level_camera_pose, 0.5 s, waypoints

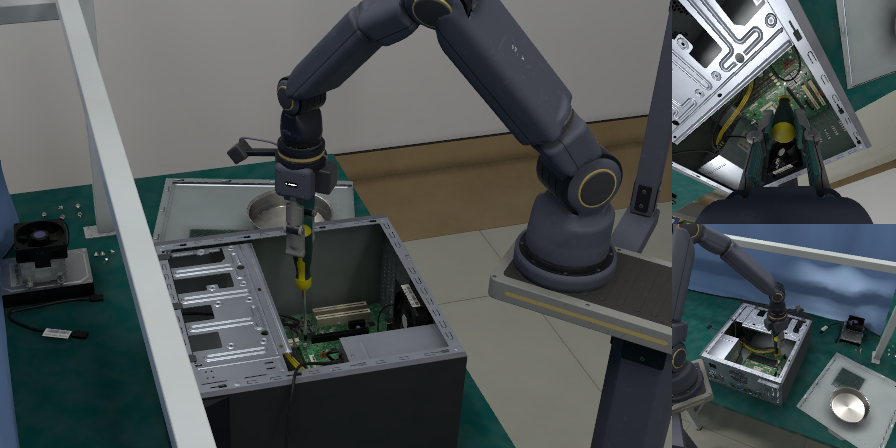R -26 866 1310, 0 100 0, 33 0 94, 26. Camera 1068, 1 54 84, 100 -3 0
R494717578500600500533500594026

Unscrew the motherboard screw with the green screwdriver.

R495718576500600500425500566000
